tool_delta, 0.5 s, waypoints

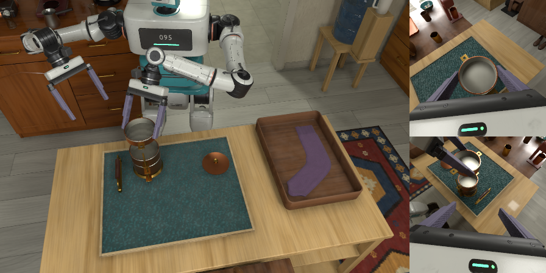R -411 825 833, 42 82 -39, -68 0 -73, 128. L -221 853 744, -24 78 -58, -93 0 37, 110. Base. Camera 1086, 0 77 64, 100 0 0

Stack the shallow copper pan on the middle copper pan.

R500500500500500500500 L478502525500500500490 B500500500
